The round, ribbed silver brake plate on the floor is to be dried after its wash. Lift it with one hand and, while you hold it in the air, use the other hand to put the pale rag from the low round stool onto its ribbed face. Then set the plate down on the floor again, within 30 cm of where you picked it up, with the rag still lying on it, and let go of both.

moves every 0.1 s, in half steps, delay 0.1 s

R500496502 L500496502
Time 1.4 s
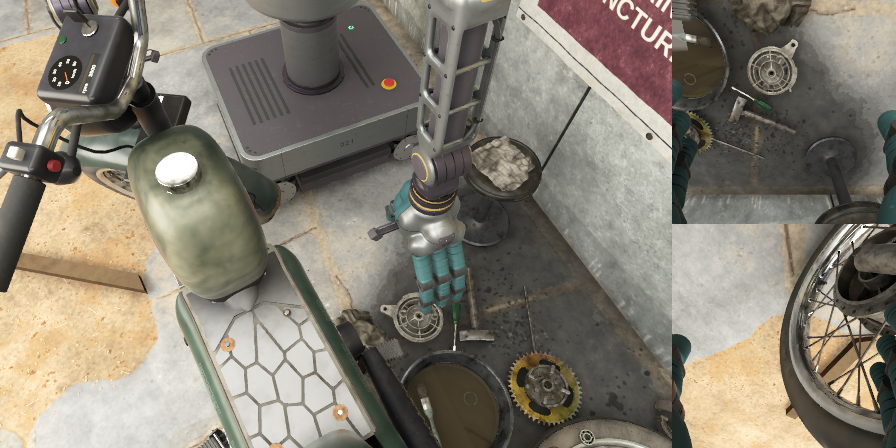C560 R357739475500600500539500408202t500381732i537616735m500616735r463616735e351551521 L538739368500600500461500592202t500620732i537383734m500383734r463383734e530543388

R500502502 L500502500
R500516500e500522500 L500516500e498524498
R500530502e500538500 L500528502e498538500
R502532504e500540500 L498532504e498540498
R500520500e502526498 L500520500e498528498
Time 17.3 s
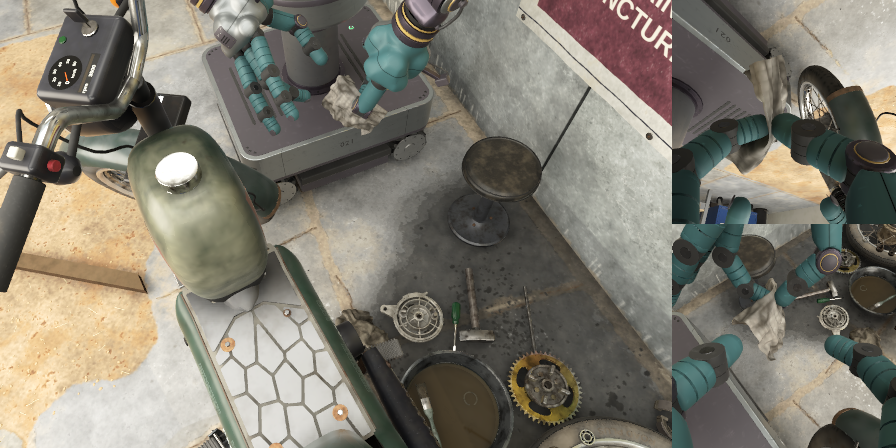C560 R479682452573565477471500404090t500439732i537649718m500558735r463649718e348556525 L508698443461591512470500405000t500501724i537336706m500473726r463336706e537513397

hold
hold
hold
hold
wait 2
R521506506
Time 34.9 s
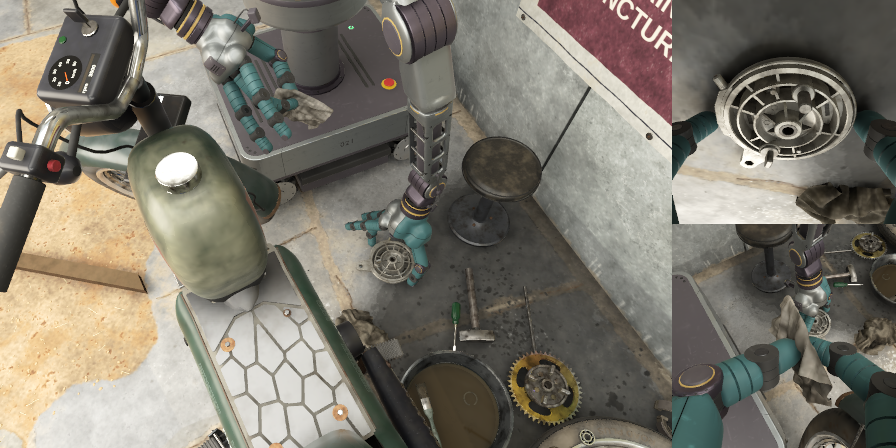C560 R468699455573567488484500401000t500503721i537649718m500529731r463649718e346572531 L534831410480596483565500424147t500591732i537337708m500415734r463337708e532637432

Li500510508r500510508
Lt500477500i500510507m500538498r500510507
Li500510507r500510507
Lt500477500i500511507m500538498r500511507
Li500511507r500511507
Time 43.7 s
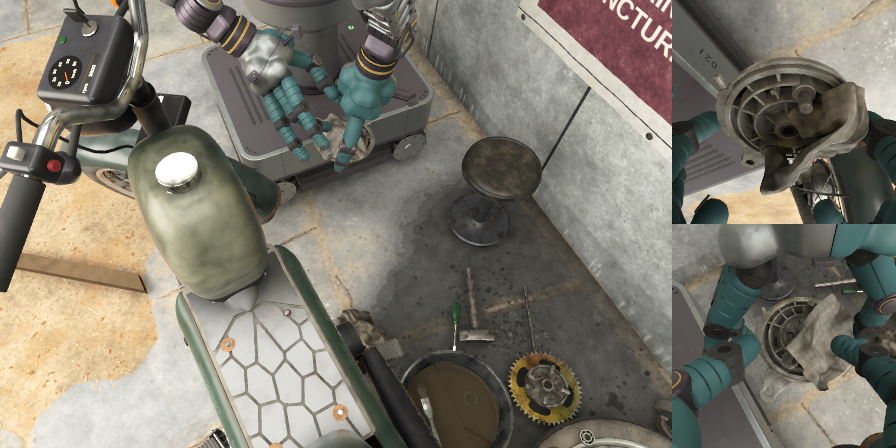C560 R486709458573568487483500401077t500459732i537649718m500565735r463649718e356577519 L500730448475597503484499401142t500589732i537375732m500418734r463375732e502557381

R426444523
R446458518
R467474512
R487488506
hold
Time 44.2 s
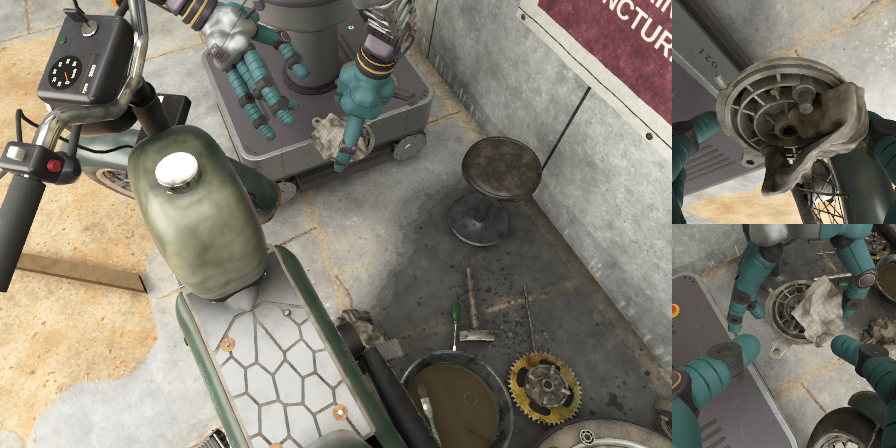C560 R469697463573567487483499401077t500459732i537649718m500565735r463649718e344567533 L500730448475597503484499401142t500589732i537375732m500418734r463375732e502557381

hold
R502496502500498500500
hold
L502498500
R500498502 L511510489500496500500e494512501
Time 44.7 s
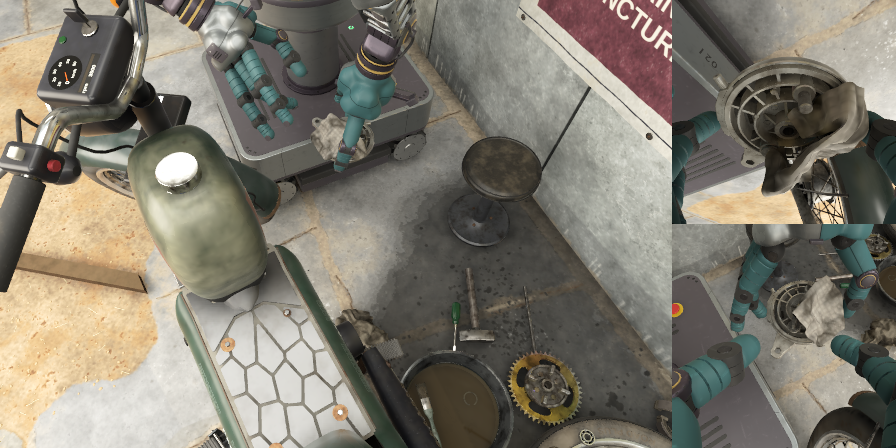C560 R469697463573567488484500401077t500459732i537649718m500565735r463649718e344568534 L500730448475597503484499401142t500589732i537375732m500418734r463375732e502557381

L524524477500490500500e492526503
L538544461500484502500e519532506
L549558450498478500500e548534511
L552568446498476500500e562538515
L552566444498476498500e558536517
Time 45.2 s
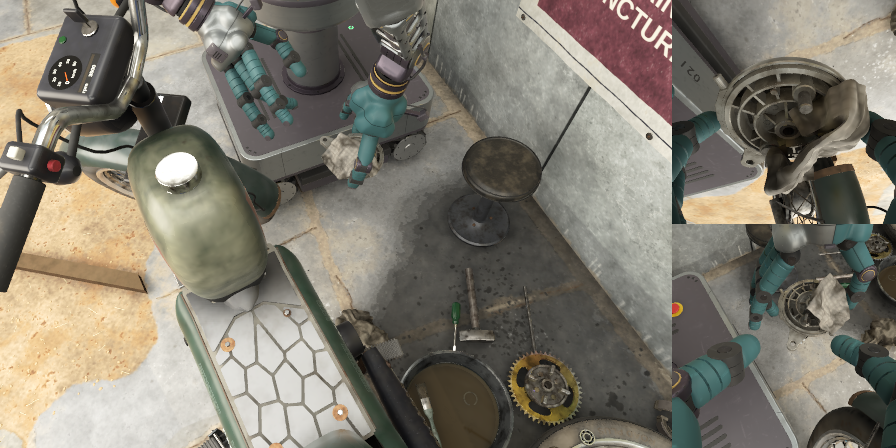C560 R469697463573567488484500401077t500459732i537649718m500565735r463649718e344568534 L507740440474596500496499400142t500589732i537375732m500418734r463375732e506564383

L549562450500476498500e548538519
L541556455498478498500e538538518
L532546466498484498500e528536515
L527540471498486498500e526532515
L531554470498482496500e543540525
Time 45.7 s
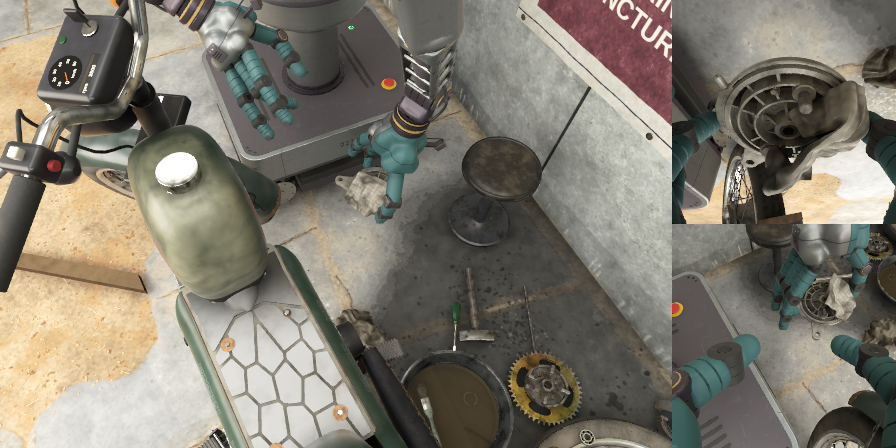C560 R469697463573567488484500401077t500459732i537649718m500565735r463649718e344568534 L519759426473596496517500401142t500589732i537375732m500418734r463375732e521574388

L532572466498478498500e548556533
L529576473498478498500e536566534
L522570477498480498500
L516560482498482496500
L513556488498484496500
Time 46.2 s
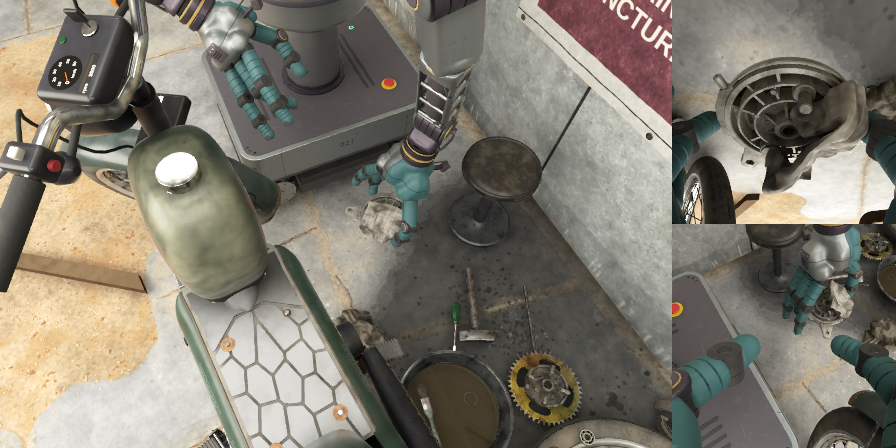C560 R469697463573567488484500401077t500459732i537649718m500565735r463649718e344568534 L527779418475596491535500406142t500589732i537375732m500418734r463375732e532589396

L513568486498482498500
L516584484498478498500e513580547
L516584484498478498500e514580551
L514572484498480496500e505572548
L513560486498482496500
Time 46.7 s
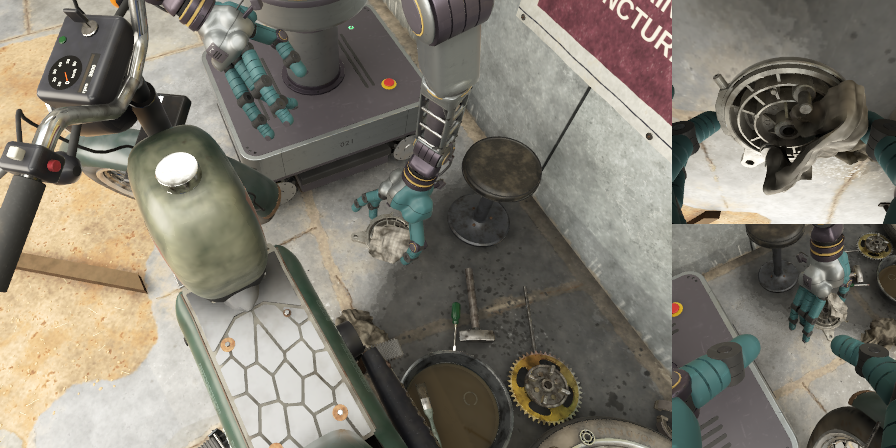C560 R469697463573567488484500401077t500459732i537649718m500565735r463649718e344568534 L531801414477596487552501414142t500589732i537375732m500418734r463375732e536608408

L511552489498486496500
L509552491496488498500
L507552489496488498500
L507546493498490496500
L506536495498494496500
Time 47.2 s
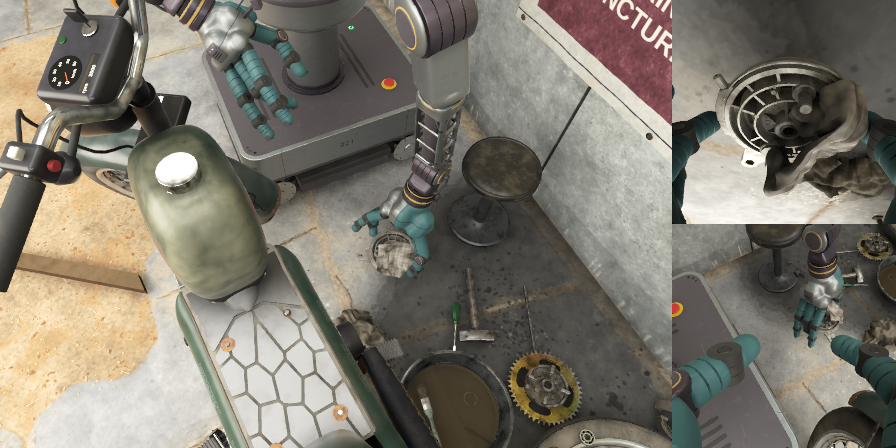C560 R469697463573567488484500401077t500459732i537649718m500565735r463649718e344568534 L533818411479596484563500422142t500589732i537375732m500418734r463375732e536624420

L504532498
L504532498
L502530498
L500524500
L500512500
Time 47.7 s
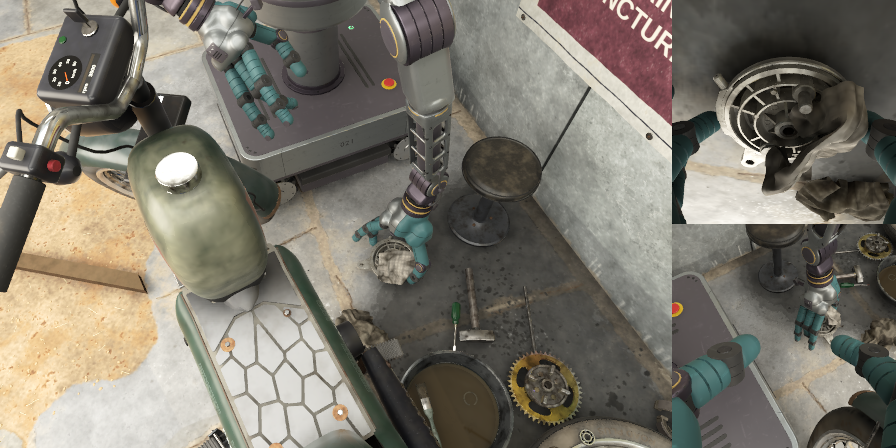C560 R469697463573567488484500401077t500459732i537649718m500565735r463649718e344568534 L534829410480596483565500424142t500589732i537375732m500418734r463375732e530636429

hold
hold
hold
L500500500t500481502i500499500m500534499r500498499
L500496500t500493503i500489495m500515503r500485492e513500505
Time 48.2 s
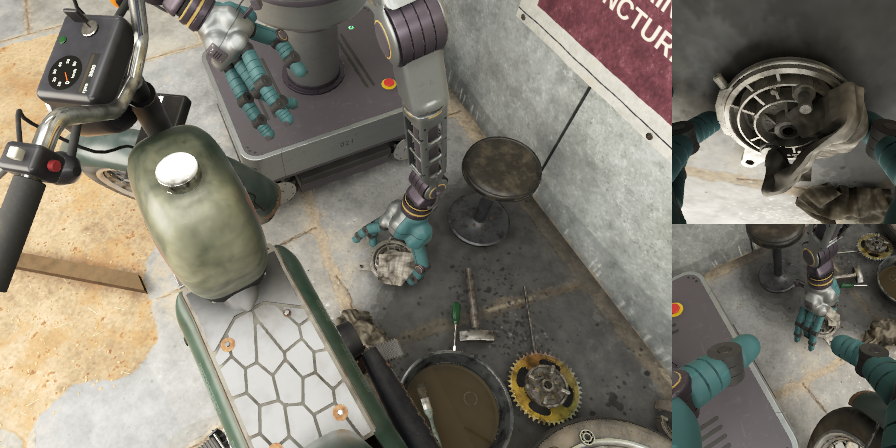C560 R469697463573567488484500401077t500459732i537649718m500565735r463649718e344568534 L534830410480597484565500424142t500589732i537375732m500418734r463375732e529637430

Lt500507502i500473484m500487503r500478488e513498505
L498496500t500514500i500469480m500480500r500471482
Lt500521498i500479486m500473498r500475483
Lt500516498i500484487m500480497r500482486
Lm500490499
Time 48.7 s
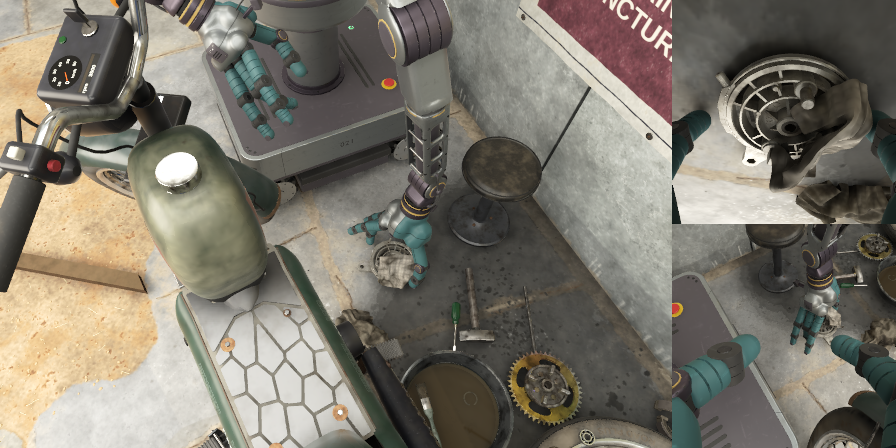C560 R469697463573567488484500401077t500459732i537649718m500565735r463649718e344568534 L534830410481597483565499424173t500602733i537345714m500401736r463345715e530636430

Li500494495m500498500r500497497
Lr500494495
L500492500t500501500
L500478500t500500501r500496496
L500462500t500499500
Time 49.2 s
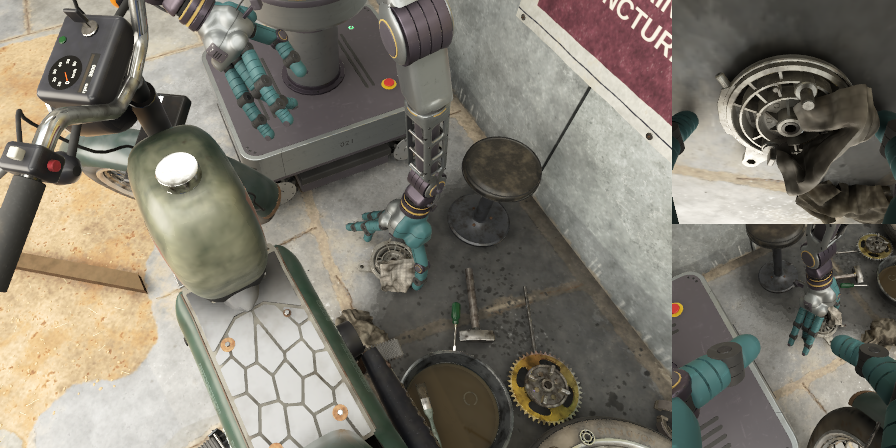C560 R469697463573567488484500401077t500459732i537649718m500565735r463649718e344568534 L534830410481597482565499424191t500611732i537335706m500392735r463336707e531636430

L500448502t500499500
L498438502
L496428504e525434455
L495422507
L493418509
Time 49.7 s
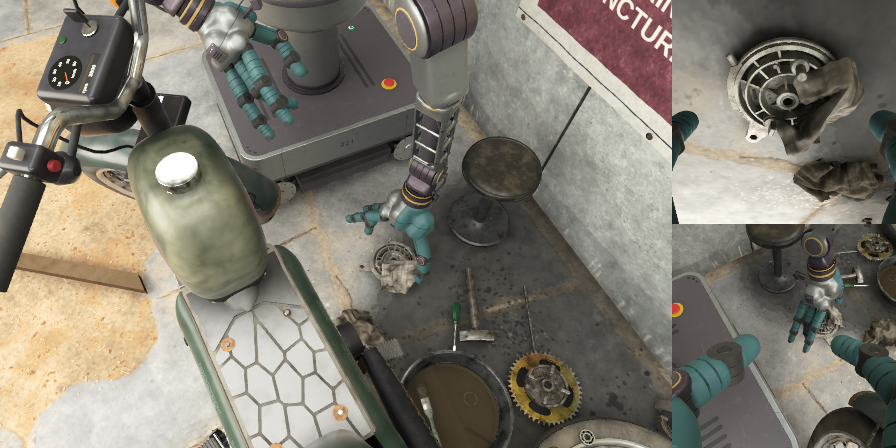C560 R469697463573567488484500401077t500459732i537649718m500565735r463649718e344568534 L535816410482597481565497424190t500610732i537336707m500392735r463336706e537622419

L491420511
L493440509502500504500
L494462505
L496482504
hold
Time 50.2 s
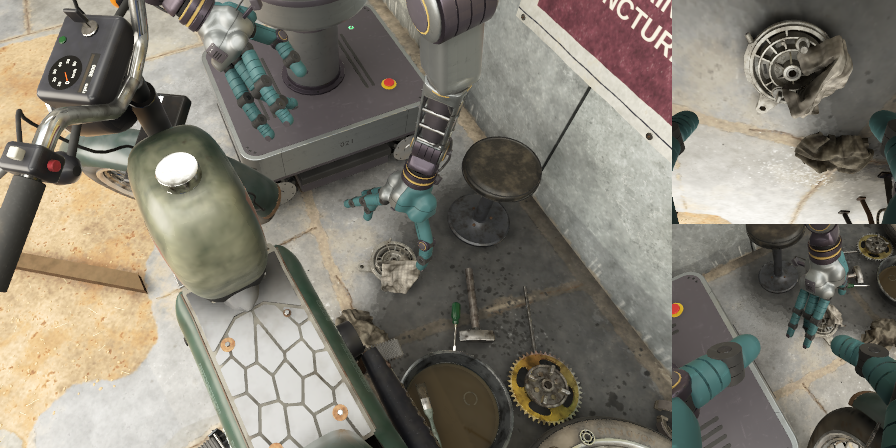C560 R469697463573567488484500401077t500459732i537649718m500565735r463649718e344568534 L534799412482597482566498425190t500610732i537336707m500392735r463335706e538606408

hold
hold
Lt500499499m500504500
Lt500485504m500513503
Lt500481505m500513503
